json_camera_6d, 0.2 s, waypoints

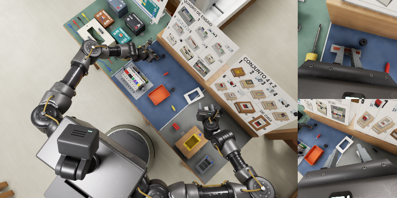R 320 39 1141, 11 -54 84, 99 15 -3, 58. L 30 -311 1384, 46 -23 86, 66 73 -16, 21. Base. Camera 2184, 0 -21 -98
{"right": {"position": [0.320, 0.039, 1.141], "rotation": [0.105, -0.832, -0.545, 0.989, 0.146, -0.032], "gripper": 0.058}, "left": {"position": [0.030, -0.311, 1.384], "rotation": [0.590, -0.641, -0.490, 0.664, 0.731, -0.157], "gripper": 0.021}, "base": [0.000, 0.000, 0.000]}

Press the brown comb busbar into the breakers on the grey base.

{"right": {"position": [0.320, 0.039, 1.142], "rotation": [0.105, -0.832, -0.545, 0.989, 0.146, -0.032], "gripper": 0.058}, "left": {"position": [0.031, -0.313, 1.378], "rotation": [0.588, -0.642, -0.492, 0.666, 0.729, -0.155], "gripper": 0.010}, "base": [0.000, 0.000, 0.000]}
